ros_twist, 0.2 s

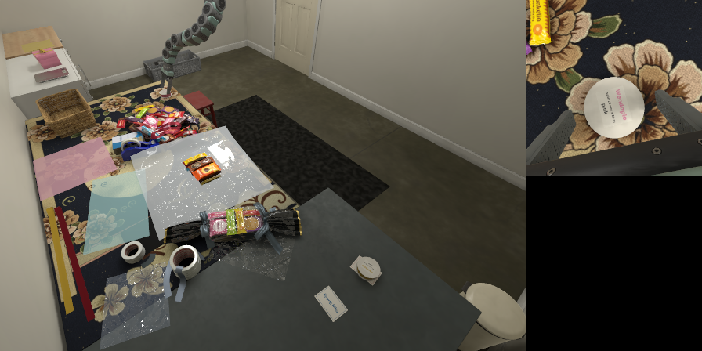R 533 -144 47, 40 5 -92, 13 -99 0, 110. Base. Camera 766 1754 976, -34 -60 -73, -87 49 0

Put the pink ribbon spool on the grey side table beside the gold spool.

twist: {linear: {x: 0.029, y: 0.008, z: -0.064}, angular: {x: 0.00, y: 0.00, z: 0.00}}
gripper: {position: 0.110}
cmd_vel: {linear: {x: 0.000, y: 0.000}, angular: {z: 0.00}}
